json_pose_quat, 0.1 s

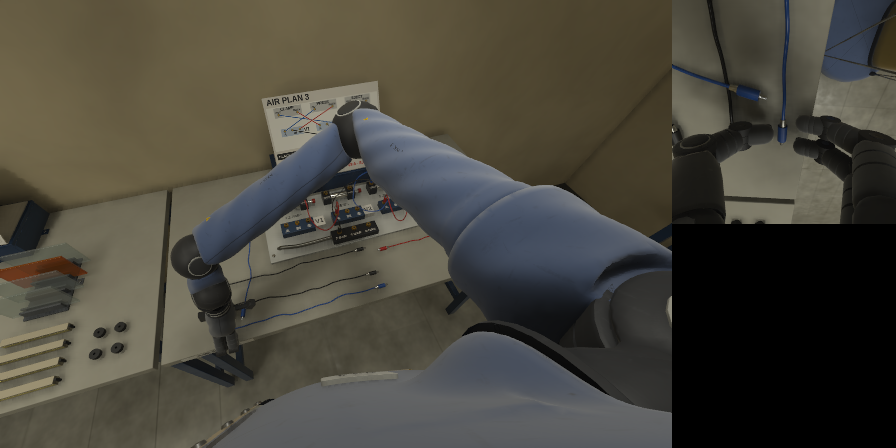R 435 211 2, 1 16 -99, -100 -1 -1, 24, tips 0 -24 158, 15 23 160, -15 23 160. Base. Head -16 53. Camera 128 -23 829, 57 -17 -80, -28 -96 0
{"arm": {"position": [0.435, 0.211, 0.002], "rotation": [0.060, -0.707, 0.703, 0.055], "gripper": 0.024, "thumb": [0.000, -0.024, 0.158], "index": [0.015, 0.023, 0.160], "middle": [-0.015, 0.023, 0.160]}, "base": [0.000, 0.000, 0.000], "head": [-0.287, 0.929]}

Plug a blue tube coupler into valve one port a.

{"arm": {"position": [0.435, 0.211, -0.003], "middle": [-0.015, 0.023, 0.161]}, "head": [-0.286, 0.929]}
